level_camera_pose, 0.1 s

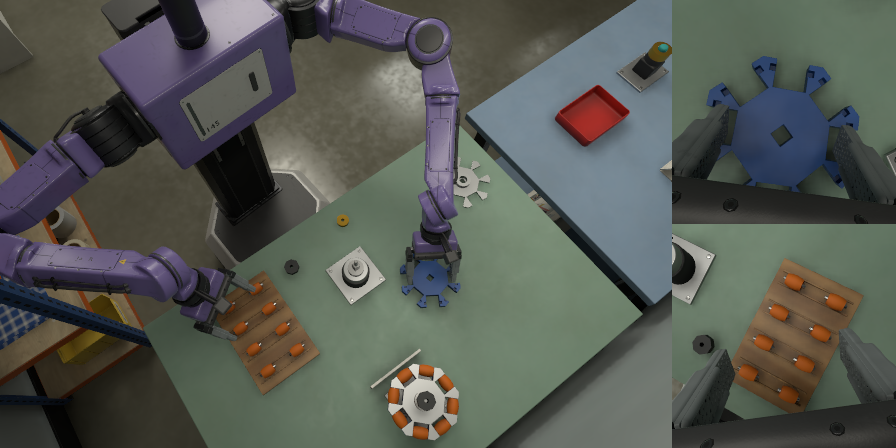R -231 946 183, 43 89 -14, -30 0 -95, 94. L 196 1101 297, 2 85 -52, -100 0 -5, 94. Base. Camera 1133, -3 93 37, 100 3 0
R442736296543589486470500405094 L549775324502585448400500495094 B500500500

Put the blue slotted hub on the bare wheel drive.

L549778324503585447400500495094
